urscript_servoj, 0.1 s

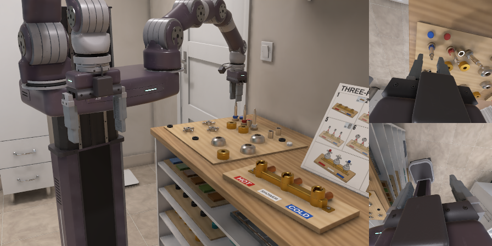R joints 4 10 17 123 0 30 -4, 357 -206 261, 0 0 -100, 0 -100 0, 94. L joints 106 65 10 56 0 49 -32, -87 701 116, 0 -1 -100, 96 -27 0, 38. Torso joints 845. Base. Camera 1023 -535 491, -73 62 -29, 65 76 -1
servoj([0.0622, 0.1820, 0.2921, 2.1404, -0.0001, 0.5281, -0.0620]) # right
rq_move(0) # right
servoj([1.8477, 1.1408, 0.1727, 0.9739, -0.0062, 0.8639, -0.5501]) # left
rq_move(151) # left
set_torso([0.845])
set_base([0.000, 0.000, 0.0000])

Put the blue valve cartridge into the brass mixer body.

servoj([1.8457, 1.1965, 0.1805, 0.9434, -0.0060, 0.8277, -0.5477]) # left
set_base([0.000, 0.000, 0.0001])
